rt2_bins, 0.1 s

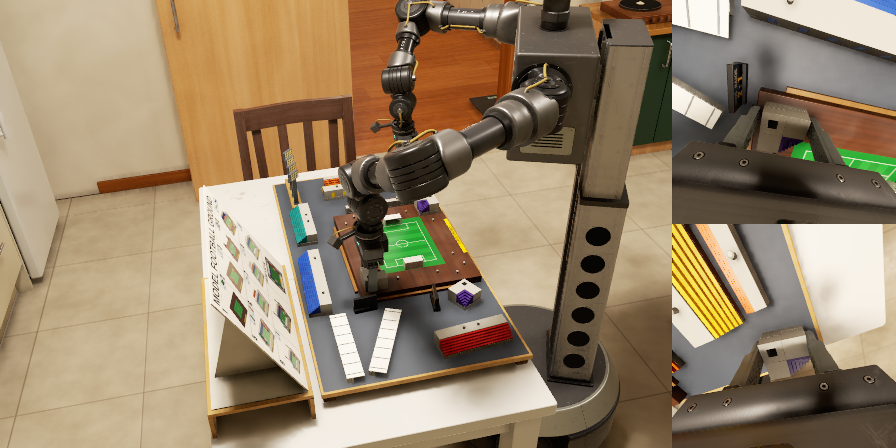R 437 -175 57, 0 0 -100, 26 -97 0, 54. L 429 404 77, 1 0 -100, 41 -91 1, 64. Base. Camera 147 1646 1090, 23 -80 -56, -97 -24 -6

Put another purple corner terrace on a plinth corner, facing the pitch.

0 128 128 128 128 128 128 152 128 128 128 128 128 128 106 128 128 128
